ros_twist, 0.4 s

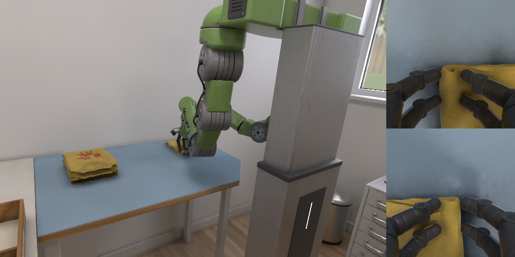R 510 -78 820, 12 7 -99, -99 1 -12, 22, tips 18 -19 146, 18 19 146, -18 20 146, -18 -20 146. L 506 37 822, 13 -7 -99, 99 1 13, 22, tips 18 19 147, 18 -19 146, -18 -19 146, -18 20 146. Base. Camera -511 676 1282, 80 -54 -27, -54 -84 7

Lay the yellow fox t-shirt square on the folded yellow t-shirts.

right_twist: {linear: {x: -0.006, y: 0.000, z: 0.000}, angular: {x: 0.00, y: 0.00, z: 0.00}}
right_gripper: {position: 0.000}
right_thumb: {thumb_x: 0.000, thumb_y: 0.074, thumb_z: -0.040}
right_index: {index_x: 0.000, index_y: -0.095, index_z: -0.061}
right_middle: {middle_x: 0.000, middle_y: -0.098, middle_z: -0.061}
right_ring: {ring_x: 0.000, ring_y: 0.097, ring_z: -0.063}
left_twist: {linear: {x: -0.005, y: 0.000, z: -0.002}, angular: {x: 0.00, y: 0.00, z: 0.00}}
left_gripper: {position: 0.000}
left_thumb: {thumb_x: 0.001, thumb_y: -0.072, thumb_z: -0.041}
left_index: {index_x: 0.000, index_y: 0.092, index_z: -0.059}
left_middle: {middle_x: 0.000, middle_y: 0.093, middle_z: -0.058}
left_ring: {ring_x: 0.000, ring_y: -0.093, ring_z: -0.060}
cmd_vel: {linear: {x: 0.000, y: 0.000}, angular: {z: 0.000}}
